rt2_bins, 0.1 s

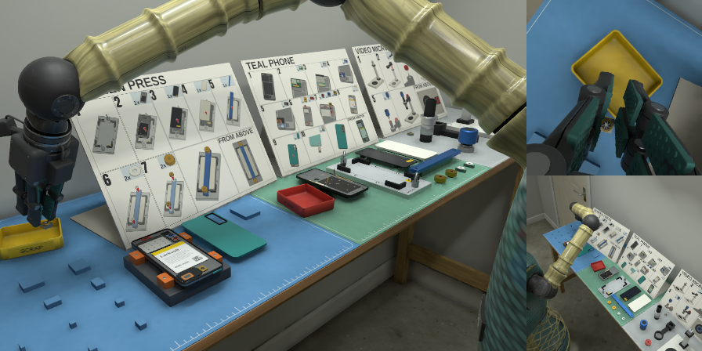R 878 59 935, 44 -5 -89, -11 -99 0, 14. Base. Camera 250 504 1262, 40 -84 -37, -90 -43 0

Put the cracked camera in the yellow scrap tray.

0 139 127 126 128 128 128 228 128 128 128
